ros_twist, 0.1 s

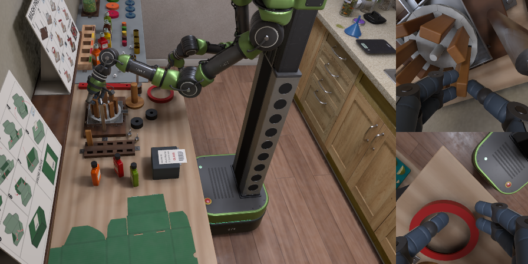R 340 -192 83, 0 0 -100, -76 64 0, 32, tips 0 -25 145, 12 24 146, -12 24 147. L 728 47 148, 17 -24 -96, 61 79 -9, 8, tips 0 13 145, 12 -12 147, -12 -11 147. Base. Camera 555 1306 1170, -17 -70 -69, -98 16 9

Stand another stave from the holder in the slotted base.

right_twist: {linear: {x: 0.000, y: 0.000, z: 0.000}, angular: {x: 0.00, y: 0.00, z: 0.00}}
right_gripper: {position: 0.032}
right_thumb: {thumb_x: 0.000, thumb_y: 0.000, thumb_z: 0.000}
right_index: {index_x: 0.000, index_y: 0.000, index_z: 0.000}
right_middle: {middle_x: 0.000, middle_y: 0.000, middle_z: 0.000}
left_twist: {linear: {x: 0.000, y: 0.006, z: -0.030}, angular: {x: 0.00, y: 0.00, z: 0.00}}
left_gripper: {position: 0.000}
left_thumb: {thumb_x: 0.000, thumb_y: 0.000, thumb_z: 0.000}
left_index: {index_x: 0.000, index_y: 0.000, index_z: 0.000}
left_middle: {middle_x: 0.000, middle_y: 0.000, middle_z: 0.000}
cmd_vel: {linear: {x: 0.000, y: 0.000}, angular: {z: 0.00}}
